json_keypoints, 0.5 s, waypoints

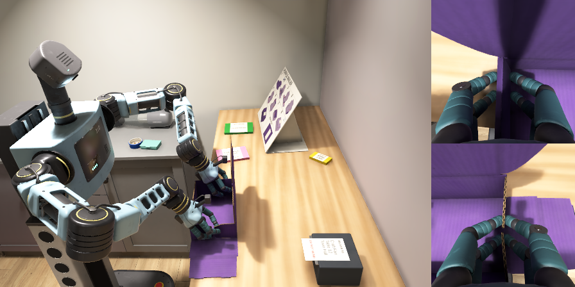R 495 -117 881, 58 3 -81, 6 -100 0, 0, tips 19 -5 129, 19 7 130, -19 6 130, -19 -6 130. L 519 103 880, 50 7 -86, 8 -100 -4, 16, tips 19 17 130, 19 -16 131, -19 -16 130, -19 20 129. Base. Camera 643 -847 1643, -13 85 -51, 99 9 -9
{"right": {"points": [425.6, -120.5, 978.4, 494.9, -106.5, 880.9, 496.0, -126.5, 880.9], "thumb": [18.6, -5.1, 129.4], "index": [18.6, 7.1, 130.0], "middle": [-18.6, 6.1, 130.3], "ring": [-18.6, -6.3, 129.8]}, "left": {"points": [458.1, 94.0, 982.9, 520.1, 84.9, 879.0, 517.0, 121.0, 880.3], "thumb": [18.9, 16.8, 129.7], "index": [18.6, -15.7, 130.6], "middle": [-18.6, -16.1, 130.5], "ring": [-18.6, 20.3, 129.2]}, "base": [0.0, 0.0, 0.000]}

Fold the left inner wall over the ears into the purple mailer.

{"right": {"points": [426.5, -120.5, 973.4, 494.8, -106.7, 875.2, 495.9, -126.6, 875.2], "thumb": [18.1, 17.3, 115.4], "index": [18.6, -27.9, 104.5], "middle": [-18.6, -27.9, 104.8], "ring": [-18.6, 27.5, 104.4]}, "left": {"points": [461.0, 93.7, 983.4, 519.8, 86.9, 877.9, 517.1, 117.8, 879.0], "thumb": [18.9, 17.3, 131.4], "index": [18.6, -11.8, 131.6], "middle": [-18.6, -13.2, 131.5], "ring": [-18.6, 24.3, 131.2]}, "base": [0.5, 0.1, 0.000]}
